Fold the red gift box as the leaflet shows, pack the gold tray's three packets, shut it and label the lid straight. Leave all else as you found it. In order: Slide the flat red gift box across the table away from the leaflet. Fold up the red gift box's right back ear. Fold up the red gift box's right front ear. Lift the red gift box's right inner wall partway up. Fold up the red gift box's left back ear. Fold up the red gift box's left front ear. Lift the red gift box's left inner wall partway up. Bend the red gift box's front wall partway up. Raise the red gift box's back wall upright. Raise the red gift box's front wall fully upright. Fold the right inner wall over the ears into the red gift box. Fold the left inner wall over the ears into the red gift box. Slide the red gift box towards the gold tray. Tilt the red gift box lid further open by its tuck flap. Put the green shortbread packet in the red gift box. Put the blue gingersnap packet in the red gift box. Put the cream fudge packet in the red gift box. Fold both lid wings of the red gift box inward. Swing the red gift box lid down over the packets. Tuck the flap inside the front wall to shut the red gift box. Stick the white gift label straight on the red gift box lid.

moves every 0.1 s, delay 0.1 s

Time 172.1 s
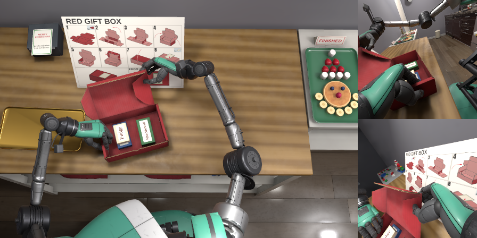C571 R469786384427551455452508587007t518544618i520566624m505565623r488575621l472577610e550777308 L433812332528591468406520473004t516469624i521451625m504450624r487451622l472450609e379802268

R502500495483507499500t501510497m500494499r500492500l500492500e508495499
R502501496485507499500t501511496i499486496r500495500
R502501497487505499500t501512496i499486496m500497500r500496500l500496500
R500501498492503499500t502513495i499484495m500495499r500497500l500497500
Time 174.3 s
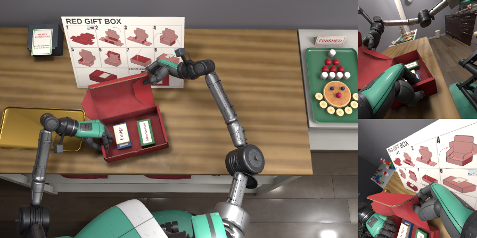C571 R470785383421537450464539585000t518543622i523560624m504555623r488555621l472557610e551774309 L433812332528591468406520473008t516472624i522450626m504450624r487450622l472449610e379802268

Lt500501499i500497500m500497500r500497500l500497500
Lt499506499i499487500m500488500r501489500l501488500
Lt498512500i499482500m500486501r500485500l500480500
Ri497481492m502489494 Lt498516500i499480500m500482501r501482500l500481500
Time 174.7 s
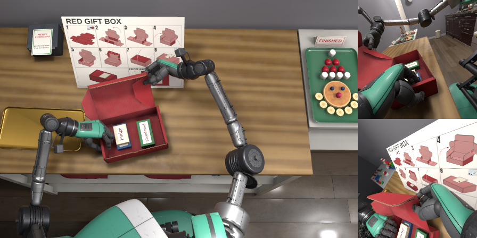C571 R470786383422537450464539585000t518543622i523560625m503554623r488554621l472556610e551774309 L433812332528591468406520473020t516476624i521441626m504441624r487442622l472440610e379802267

Rt503512495i497485494m502491495 Lt499515501i500481500m500483501r500483500l500483500
Rt502510496i498487495 Lt500508501i500486500m500485501l501488499
Lt500502500m500491500r500489499l500491499
Ri500488496 Lt500497500m500495500
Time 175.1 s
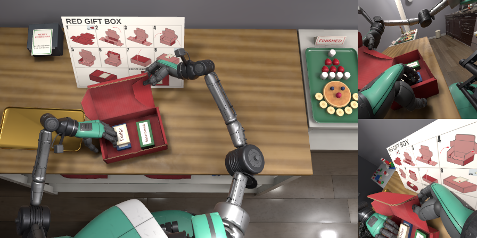C571 R469786383422537450464538585000t518543622i520559624m505554623r488554621l472556610e551774309 L433812332528591468406520473057t515492625i521419626m504421626r487423622l473419609e379802267

hold
Lt500498500l500499500
L501499499
hold
L500499499
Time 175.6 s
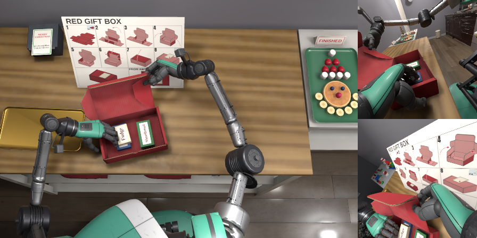C571 R469786383422537450464538585000t518542622i520559625m505554623r488554621l472556610e551774309 L433812332528591468406520473056t515489624i521417626m504418625r488417621l472415609e379802267

L500494497501499501500
L501485494504498502500
L501474491507497504500
L501465488508496505500
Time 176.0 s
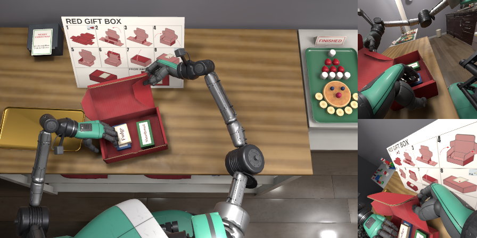C571 R469786383422537450464538585000t518542622i520559625m505554623r488554621l472556610e551774309 L433809331527592471406519472056t515489624i521417626m504418625r488417621l472415609e378802267

L490464488507491505500
L470471491503483504500
L451479495499476502500
L442483497497473500500
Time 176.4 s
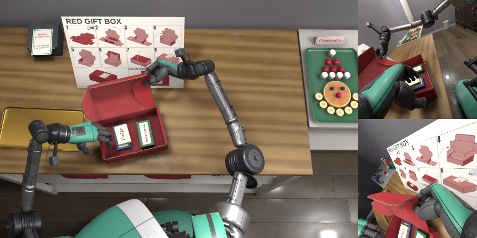C571 R470786383422537450464538585000t518542622i520559625m505554623r488554621l472556610e551774309 L428796328524596483409516461056t515489624i521417626m504418625r488417621l472415609e372800263

R500497495505500501500 L452485503498475497500e485497477
R503492487514500503500 L474487514500480493500
R506489480522500505500 L493489522502485490500
R507489476525499507500 L501490525503486489500
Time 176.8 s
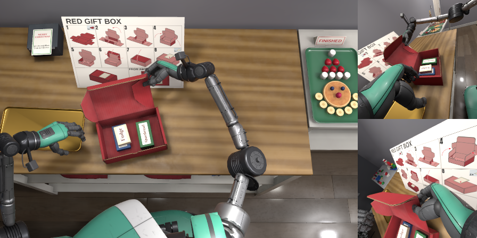C571 R469784381421540453464530588000t518542622i520559625m505554623r488554621l472556610e554776307 L410790330533594490429518432056t515489624i521417626m504418625r488417621l472415609e365799253

R506491475525499507500t502514495i500487495m500490494r500499500l501499500 L501489525504486489500
R505493474525499507500m500491494 L499489525504485488500
R504496474525500507500 L499489525504485488500
R505498474525500507500 L501490526504485488500
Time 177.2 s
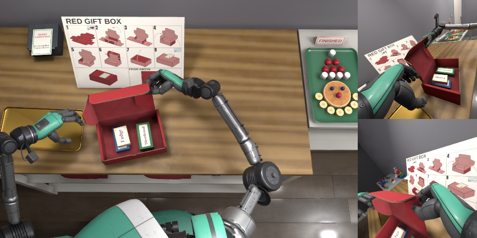C571 R472781372417547469462494592000t518542623i520560625m504553623r488554621l473556610e566782295 L411785341548587502448531421056t515489624i521417626m504418625r488417621l472415609e369802255

R504499480520499505500m501492495 L502492520503489491500
R503500489t501516493i499484494 L501496510
Rt501520491i499482493m500492495
R499500500500500500500t500521490i500481492m500491495 L499500500500499500500
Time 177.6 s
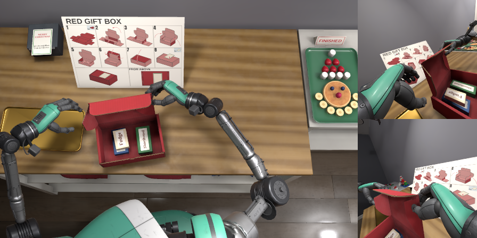C571 R474780365414548482463467587000t520543623i520560625m505551622r488553621l473555609e572788286 L411782349558580513465540415056t515489624i521417626m504418625r488417621l472415609e372804256

Rt500518492i501482493m500492495
R500500500t499511495i501485494m501494496
Rt499515494i499483493m501494496
Rt498518492i499481492m501493496
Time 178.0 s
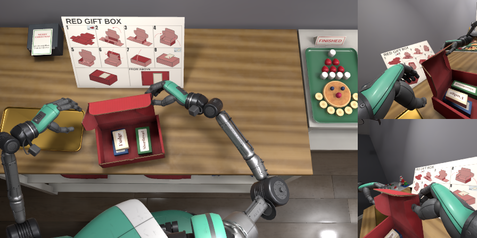C571 R474780365414548482464467587000t520542623i521560625m504550621r488553621l473555609e572788286 L411782349558580514466540415056t515489624i521417626m504418625r488417621l472415609e372804256

Rt499522490i499480492 L501500500
Rt498514494i500484494m501494497 L501500499
Rt498515494i500483493m501494496
Rt497513495i500484494
Rt497515494i499483493
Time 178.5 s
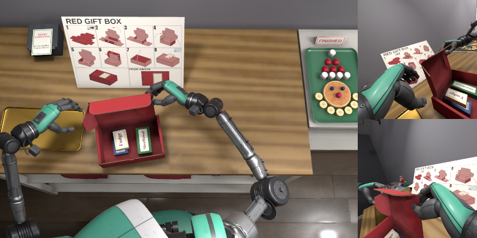C571 R474780365414548482463468587000t520542623i521560625m505550622r488553621l473555609e572788286 L411782349558580514465540415056t515489624i521417626m504418625r488417621l472415609e372804255

Rt497519492i499481493m500493496
Rt498522489i499480491m501492495 L501499502499501500500
L503498513494505499500
Rt498522490i500479491m501491495r500499500l500499500 L507496524490508498500
Rt496515494i502484494m499493496 L514495523491507498500
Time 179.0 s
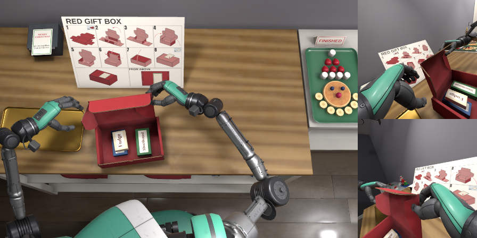C571 R474780365414548482463467587000t520543623i518559625m506551622r488553621l473555610e572788286 L412781352559581507462535415056t515489624i521417626m504418625r488417621l472415609e372803259

Rt495513495i501485495r500499500 L521497514
Rt494517493i499483493 L526498505
R500499498501500501500t495521491i499481492m499493496 L527497501
R500499498502500501500t496524489i499479491 L527498499
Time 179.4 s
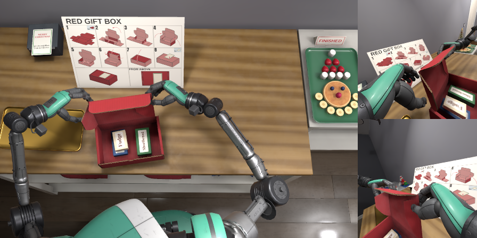C571 R474780365414548482463468587000t520542623i521560626m505550622r488552621l473554609e572788286 L421780357560580499458531414056t515489624i521417626m504418625r488417621l472415609e375798268

R500499497503500501500 L524499498
R500499493507499501500m502493496e505501493 L519501493502500500500
R501499488512499502500e506505488 L512501486504500500500
R501499483517499503500e504512482 L507503482505500500500t502497500
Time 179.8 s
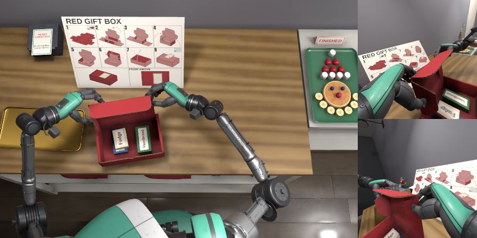C571 R474780363413548485464461585000t521542623i523560626m505549622r488552621l473554609e573788285 L430780355560580501458532415058t514491624i521417626m504418625r488417621l472415609e378800269

R501499481519500504500 L505504481506500501500
R501500480521499504500t494523489 L504504481506500501500t502497500
R501501479522499504500 L504504482506500501500t502497500
R501502479522499504500 L504505482505500500500
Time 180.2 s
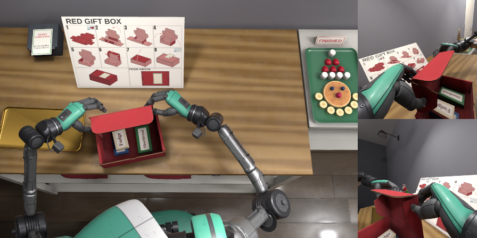C571 R476780357412547498466438571000t521542623i523559626m506550622r488552621l473554609e574794276 L432782347559581507458538418057t514490624i521417626m504418625r488417621l472415609e377804262

R501503481520499504500 L503504483503500500500
R501502488513499503500 L502503489t502497501
R500501495
Lt503497500
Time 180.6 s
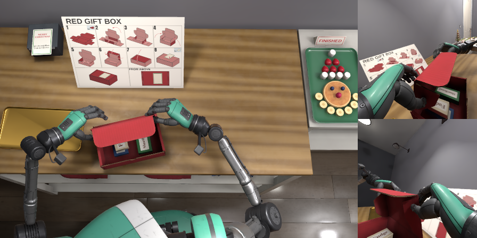C571 R476781351410543508468423555000t521542623i523559626m506550622r488552621l473554609e569804267 L432783342558581511458541419057t514489625i521417626m504418625r488417621l472415609e376807255

R499500500501500501500
Lt503496500
hold
hold
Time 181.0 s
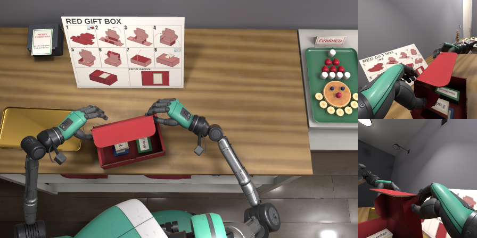C571 R476781351410542508469422555000t521542623i523559626m506550622r488552621l473554609e568805266 L432783342558581510458541419056t515489624i521417626m504418625r488417621l472415609e376807255

Rt493522489
hold
R500501497t492520490i497481491m499493495 L501501497501500500500
R501503492501500500500t492519492i497482492 L502504491501499500500
R502506488503500500500t492518492m499494496 L503507487501498500500
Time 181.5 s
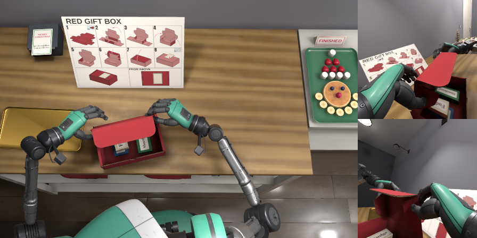C571 R476781351410542508469422555000t521542623i523559625m506549622r488552621l473554609e568805266 L433783342558581511458541419056t515488625i521417626m504418625r488417621l472415609e376807254

R502509488503500501500i497483493 L503511488501497500500
R501511491503499501500t493517493 L503513490502497500500
R500513494503499501500i497484493 L502516493502497500500t502499500e507510482
R500515496504500501500 L501517496t502499499e507509483
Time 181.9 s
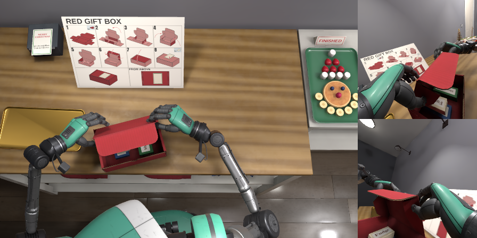C571 R477784346409541510469420552000t519541623i522558625m504551622r488552621l473554609e567807261 L433787337558580514460543419055t515487625i521417626m504418625r488417621l472415609e377810247

R500517498503500501500 L501518499501498500500
R500514499502500501500t497518493i500487495 L500514499501498501500
R500509500501500500500i501488495 L501509499501498500500t501500500
R499503500t498518492
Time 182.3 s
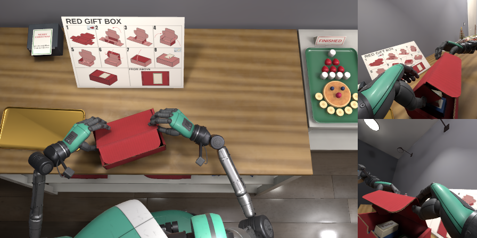C571 R478790345409540511470418548000t517541624i519556624m504553623r488552621l473554609e563811257 L434794336557580517463544418055t516487624i521417626m504418625r488417621l472415609e379813241

L500501501500500500500t500500501
L500500501
R499501500
hold
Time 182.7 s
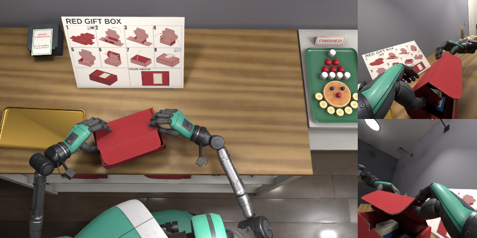C571 R478790345409540511470417548000t517541624i521556624m504553623r488552621l473554609e563811257 L434794336557580518463545418056t516489624i521417626m504418625r488417621l472415609e379813240

L498500499
L494498495t500499500
R499501500500500500500 L493495490500498500500
R500502499501500501500 L498493485498494499500
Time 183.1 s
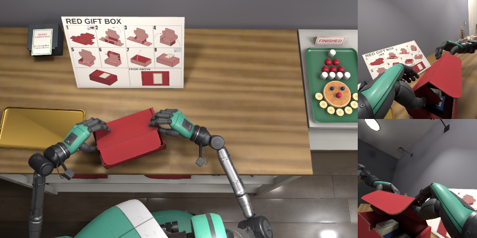C571 R478790345409540511470418548000t517541624i521556624m504553623r488552621l473554609e563811257 L433794335557580518463544418056t515489625i521417626m504418625r488417621l472415609e378813240

R500503499502500501500 L504494484497492499500
L506497486498493499500
Rt499510497i499494498m501494497 L504499490
R501502501t500501500i500499500m500499500 Lt502499500
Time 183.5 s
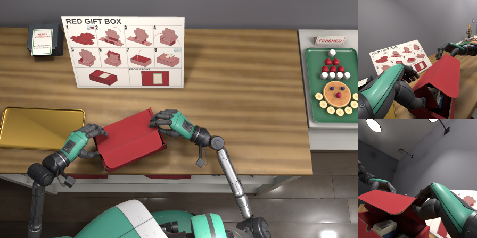C571 R478791344409539512471416546000t517541623i521557624m504554623r488552621l473554609e562812256 L433792330555580521471543414057t514489624i521417626m504418625r488417621l472415609e378814234

R502502501t500499500i500501500m500500499r500501500l500501500 L501500499499500500500
R503502502t499498500i500501500m500501500r500502500l500502500
R505501502499500498500t499498499i500501499m500501499r500503500l500503500 Lt502499500
R507499503498498494500t499498500i500501499m500500499r500503500l500504500e517487509
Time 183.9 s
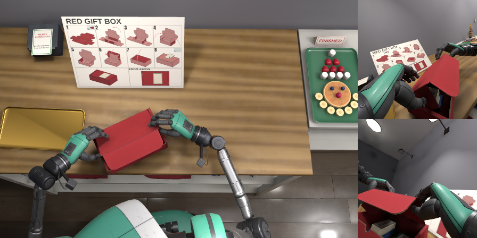C571 R478791345409539512471416546005t518539624i522560625m504557624r488553621l473555609e562812256 L433793328556581521472542414057t515489624i521417626m504418625r488417621l472415609e379814233

R509497504496497491500t499490500i500507499m500507499r500512500l500509500
R511497504495496490500t498482500i499515500m500513500r500516500l499516500 Lt499500500
R510496502495496489500t497475499i499521499m500520500r500519500l500519500
R508494500495496489500t498481500i499524499m500524500r500518500l500516500
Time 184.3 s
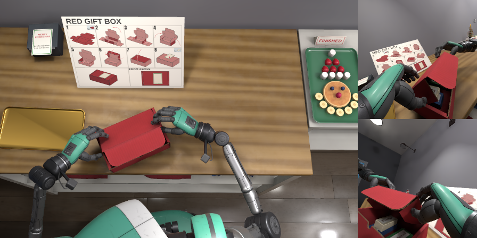C571 R482791346413548506461422549024t517529624i522569625m504565624r487565621l472566610e569806260 L433793329556581521472542414056t516489624i521417626m504418625r488417621l472415609e379814233

R505492496495495488500t499490501i499517499m500518500l501510499
R503490492495494487500t500498501i500502501m500504501l500507499 Li500501500
R501488489494495487500i500492501m500496501 Li500502500
R501488488494495487500l500502500
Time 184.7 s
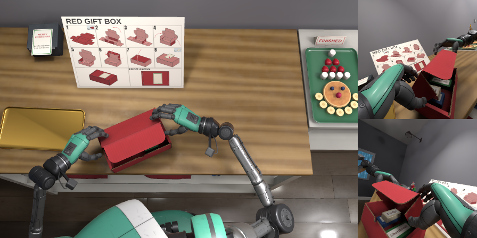C571 R485788344422562496445434550064t515511624i520591624m504588625r487582621l473583609e578795266 L433792329556580521472542414057t515489624i521417626m504418625r488417621l472415609e379814233

R501488488494495487500i500495500m500497500
R501488488494495487500
R502488489494495487500
R502489489494494487500
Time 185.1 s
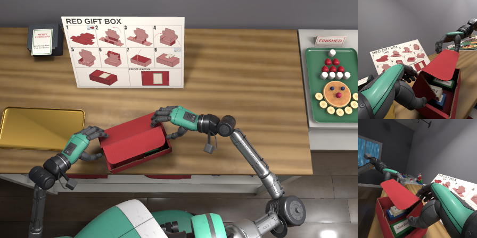C571 R485784339435574485430450551056t515511625i521583625m504583625r487582621l473585609e583785272 L433792328556580521472542414056t515489624i521417626m504418625r488417621l472415609e379814233

R502491490495495489500
hold
R500498498
R500500500500500499500 L500500500
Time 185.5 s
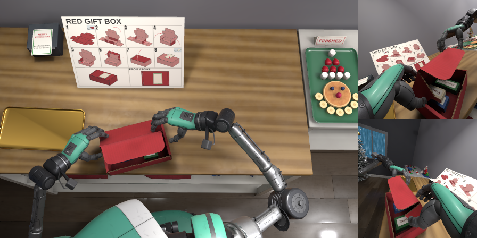C571 R486780335447582476421464549056t515511625i521583625m504582625r487582621l473585609e583779277 L433793329556580521472542414056t515489624i521418626m504418625r488417621l472415609e379814233

hold
hold
L498497503i500502499
Ri501499501 L496492504499500499500
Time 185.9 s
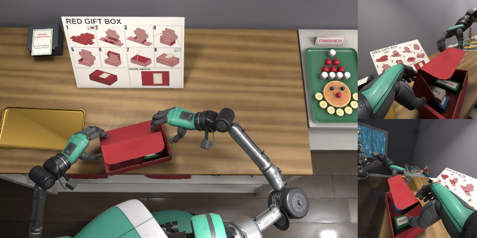C571 R486780335448582476421464549056t515511625i521583625m504582625r487582621l473585609e583779277 L433793329556580521472542414056t515489624i521418626m504418625r488417621l472415609e379814233

L497482499495502496500i500500499
L500473492490504492500i500498501
L502467487487505489500
L503466486485505488500
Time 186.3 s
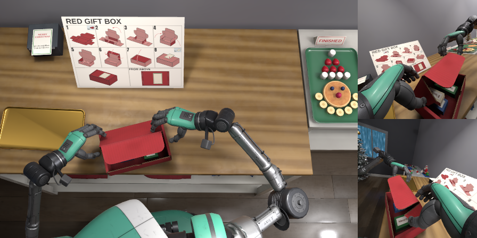C571 R486780335448582476421464549056t515511625i522583626m504582625r487582621l473585609e583779277 L433786328560579514471537412056t515489624i521418625m504418625r488417621l472415609e377812238

L505467486485506487500
Ri499499499 L508470488486506488500
L519480496491506493500e505496526
L530491505495505498500
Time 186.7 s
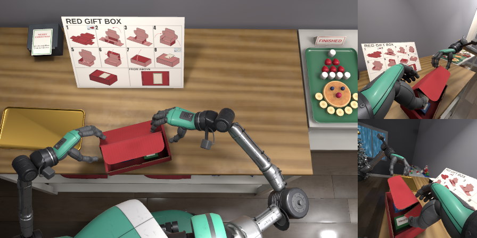C571 R486780335448582476421464549056t515511625i521582626m504582625r487582621l473585609e583779277 L435772321573568493470524408056t515489624i521418626m504418625r488417621l472415609e375809248

L538498510498505500500
L539500511499505500500
L539501511499505500500
L538501511499504500500
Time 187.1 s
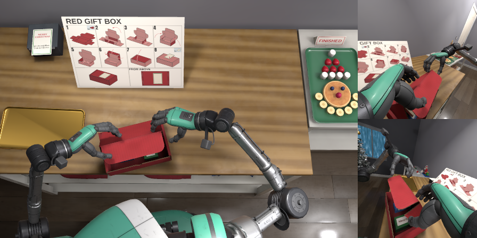C571 R486780335448582476421464549056t515511625i521582625m504582625r487582621l473585609e583779277 L449770324573566484463519409056t515489624i521418626m504418625r488417621l472415609e379807259

L534502510498503499500
L528505509496502499500
L519508506496501499500
Ri500499501 L511510504496500499500
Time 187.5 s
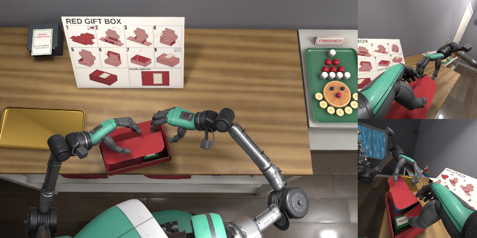C571 R486780335448582476421464549056t515511625i521582625m504582625r487582621l473585609e583779277 L463771328573565478458516411056t515489624i521418626m504418625r488417621l472415609e385806267

L505511501496499499500
L502511500497499499500
L500507500
Ri501499500
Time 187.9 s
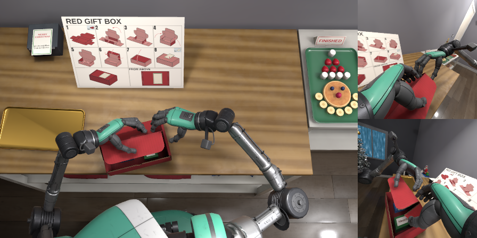C571 R486780335448582476421464549056t515511625i521582626m504582625r487582621l473585609e583779277 L466775328573563474459512410056t515489624i521418626m504418625r488417621l472415609e387807267

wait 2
Ri500499499
L500501499
L501504496505501501500
R501499501 L503507494510501503500
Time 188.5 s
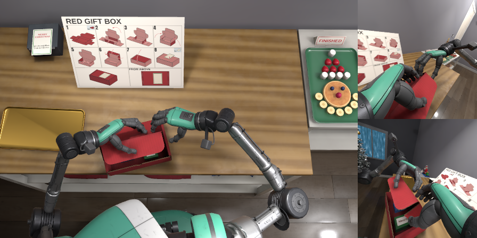C571 R486780335448582476421464549056t515511625i522582625m504582625r487582621l473585609e583779277 L466777328573563475459512410056t515489624i521418626m504418625r488417621l472415609e387808266

R504496508i500501500 L504509492513500504500
R506494517501500500500 L503510493514500505500t499500500
R504499528504497498500 L502511495515500505500e498507484
R499507536507494495500 L502511497516500506500e499507484
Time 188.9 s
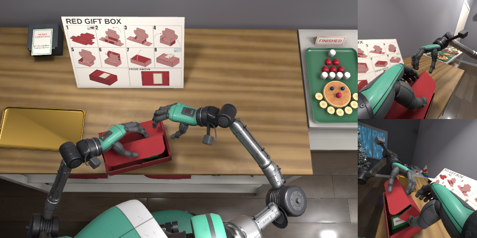C571 R488779339448582476420464549056t515511625i522582625m504582625r487582621l473585609e582780279 L467780326569571487457526414056t516489624i521418626m504418625r488417621l472415609e386810261

R492514542510491491500 L501511499515499506500
R488518545512490489500 L500510501514499505500t498500500
R486519546514489489500 L498508505510500504500
R486521545514489489500 L498505508506500503500
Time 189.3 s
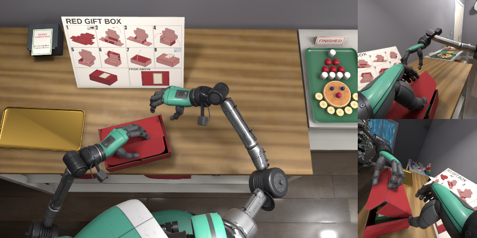C571 R485786357462591482411469533056t515511625i522582625m504582625r487582621l473585609e570781293 L467785326564577503455540420056t515489625i521417626m504418625r488417621l472415609e385812255

R485524539514487491500e466491527 L498503511505499502500
R484528530513485493500 L498503511504499502500i500501499
R482532520513482496500 L497503511504499502500
R479535514512481498500 L497502511504500502500
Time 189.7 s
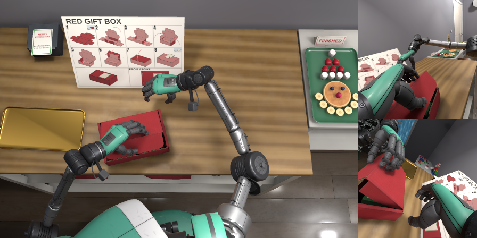C571 R479797371476597493403476508056t515511625i522582625m504582625r487582621l473585609e555779305 L466786331561579508455544422056t515489625i521418625m504418625r488417621l472415609e384812255

R478536510511480499500 L497502511504500502500
R479533509511481500500 L498502510504499502500
R487521506507488500500 L499501507
R495508502 Lt499500499
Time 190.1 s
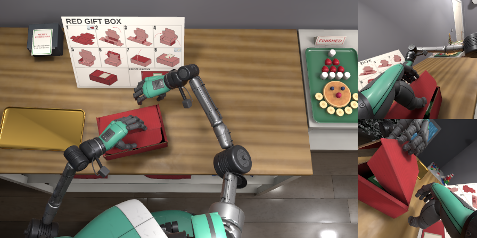C571 R470811375478597501405478478056t515511625i522582625m504582625r487583621l473585609e542780310 L465787335559580513454546424056t515489625i521418625m504418625r488417621l472415609e384811257

R500500500501500500500 L500500500i500501501
hold
Lt499499500
hold
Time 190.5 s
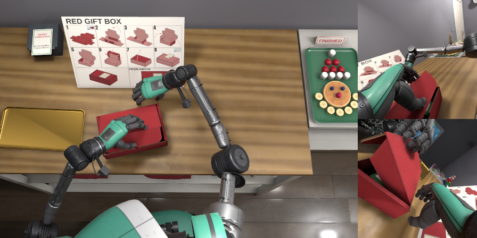C571 R470811375478597502405479477056t515511625i522582625m504582625r487583621l473585609e540780310 L465787336559580513454547424056t515489624i521418626m504418625r488417621l472415609e384811257

R501499499
R501499495500501500500
R502498490500502500500 L500501500501501501500
R501499491500502500500 L500504504503501502500t499499501
L499507508505502502500
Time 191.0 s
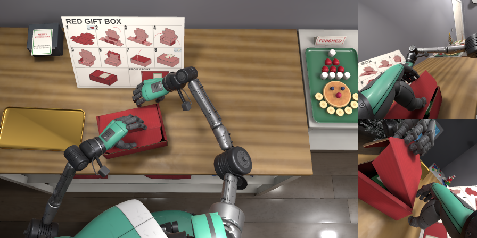C571 R470811373478597503405479479056t515511625i521582625m504582625r487583621l473585609e543781309 L465788336559580514453547425056t515489624i521418626m504418625r488417621l472415609e384811257

R500500499 L498509510
L498510509502501501500
Ri500500501 L499506506
hold
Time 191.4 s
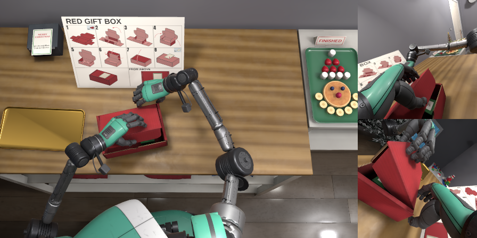C571 R470811373478597503404479479056t515511625i521582625m504582625r487583621l473585609e544782308 L464791339557580516451549428056t516489625i521418626m504418625r488417621l472415609e383811257

Li500499500
Lt498498499
L500502500
L501507499
L502514497
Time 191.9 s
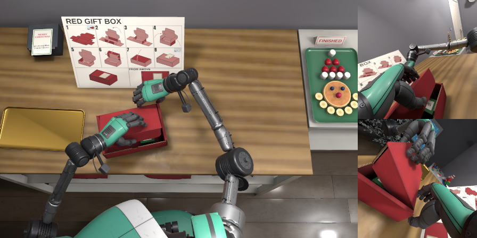C571 R470811373478597503404479479056t515511625i521582626m504582625r487583621l473585609e544782308 L464791339557580516451549428056t516488624i521418626m504418625r488417621l472415609e383811257

Ri501500499 L503516494t497500500
L503515492
L502509494
hold
